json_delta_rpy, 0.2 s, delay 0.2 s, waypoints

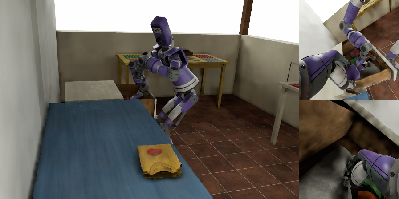R 368 -25 641, 0 0 -100, 100 9 0, 36, tips 15 21 124, 21 73 125, 4 73 125, -12 73 122. L 368 152 963, 0 0 -100, -17 98 0, 46, tips 15 -17 124, 21 -78 125, 4 -78 125, -12 -77 122. Base. Camera 897 2338 1560, -26 -91 -32, -96 26 5

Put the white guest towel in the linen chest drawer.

{"right": {"position": {"x": 0.0, "y": 0.0, "z": -1.4}, "rotation": {"roll": -0.6, "pitch": 0.4, "yaw": 0.0}, "grip": 0.45, "thumb": {"thumb_x": 0.0, "thumb_y": -5.7, "thumb_z": -0.5}, "index": {"index_x": 0.0, "index_y": 5.2, "index_z": -0.1}, "middle": {"middle_x": 0.0, "middle_y": 2.7, "middle_z": 0.0}, "ring": {"ring_x": 0.0, "ring_y": 3.0, "ring_z": 0.0}}, "left": {"position": {"x": 0.0, "y": 0.0, "z": 0.1}, "grip": 0.33, "thumb": {"thumb_x": 0.4, "thumb_y": -13.0, "thumb_z": -2.0}, "index": {"index_x": -0.9, "index_y": 6.7, "index_z": -0.7}, "middle": {"middle_x": -0.5, "middle_y": 4.1, "middle_z": -0.5}, "ring": {"ring_x": -0.1, "ring_y": 2.8, "ring_z": -0.7}}, "base": {"forward": 0.0, "left": -0.3, "turn_left": 0.0}}
